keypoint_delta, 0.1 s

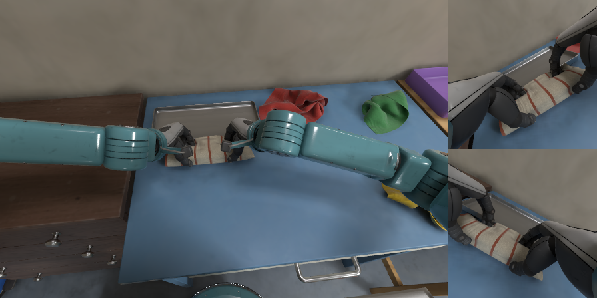R 16 455 324, -31 95 -3, -8 1 100, 43, tips 15 21 125, 22 76 126, 5 80 124. L -92 458 315, 31 95 3, 7 1 -100, 41, tips 15 -19 125, 22 -77 126, 4 -73 126. Base. Head -6 54. Camera 1261, 0 81 58, 100 0 0

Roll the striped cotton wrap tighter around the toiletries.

R499507503500499501500501489t500504500i500493500m500504501 L499504502499500514501500482t500495500i500507499m500502499 B500500500
